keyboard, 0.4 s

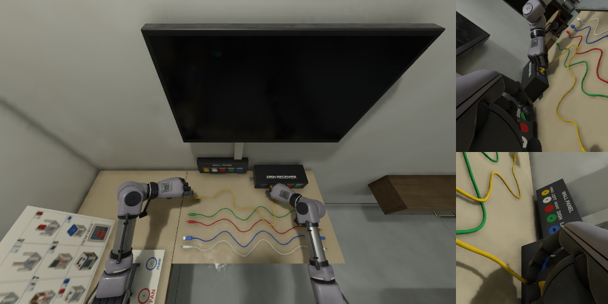R 235 778 286, -2 85 52, -92 -22 33, 0, tips 14 38 108, 21 51 110, 5 45 62, -12 43 56, -28 40 50. L -190 666 242, 27 91 31, -95 30 -8, 10, tips 16 -29 108, 22 -64 109, 5 -43 74, -11 -40 66, -27 -38 59. Base. Head 0 55. Camera 808, 0 82 57, 100 0 0

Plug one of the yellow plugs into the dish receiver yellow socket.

R> a1 r1 w4 thumb -1 -4 3 index 1 3 2
